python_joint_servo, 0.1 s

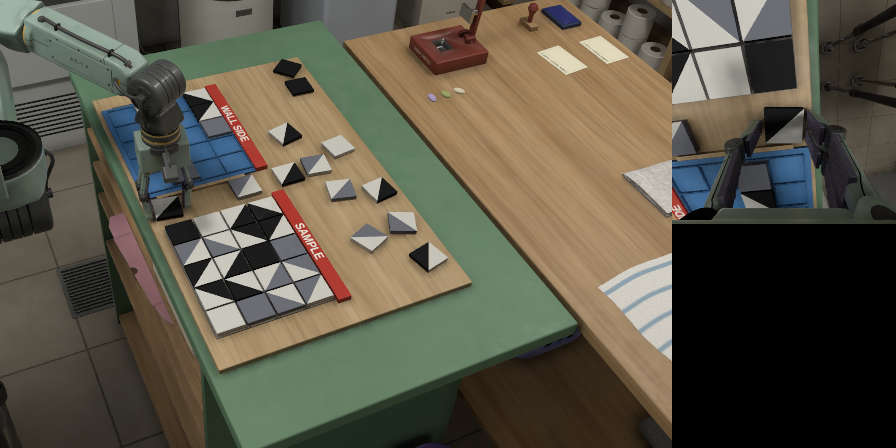R joints -90 107 72 145 -114 -86 -139, 483 61 36, 0 0 -100, -99 14 0, 56. Torso joints 618. Base. Camera 192 -1008 1081, 37 61 -70, 89 -45 8
arm.servo_j([-1.578, 1.863, 1.258, 2.528, -1.990, -1.509, -2.417])
arm.gripper.move(0.056)
torso.move(0.618)
base.move(0.000, 0.000, 0.000)

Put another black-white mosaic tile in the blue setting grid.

arm.servo_j([-1.584, 1.857, 1.256, 2.528, -1.991, -1.507, -2.412])
arm.gripper.move(0.044)
